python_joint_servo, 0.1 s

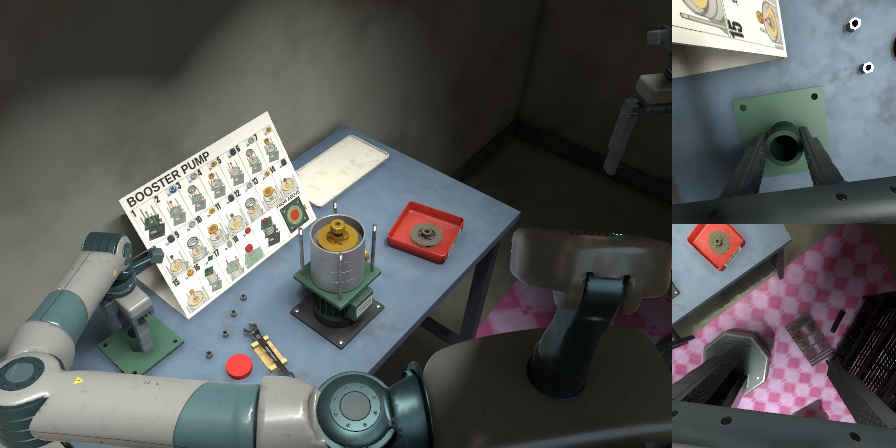R joints 147 55 -114 107 -53 104 -130, 456 -344 418, 1 0 -100, 0 -100 0, 128. L joints 96 81 -107 95 -90 79 -37, 498 616 30, 0 0 -100, -76 -65 0, 46. Torso joints 617. Base. Camera -313 318 1088, 71 -10 -69, -14 -99 0
right.servo_j([2.573, 0.964, -1.988, 1.875, -0.931, 1.821, -2.266])
right.gripper.move(0.128)
left.servo_j([1.674, 1.419, -1.867, 1.649, -1.573, 1.373, -0.641])
left.gripper.move(0.046)
torso.move(0.617)
base.move(0.000, 0.000, 0.000)

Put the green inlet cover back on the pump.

right.servo_j([2.574, 0.967, -1.988, 1.878, -0.931, 1.821, -2.267])
left.servo_j([1.749, 1.446, -1.801, 1.740, -1.560, 1.504, -0.577])
left.gripper.move(0.036)
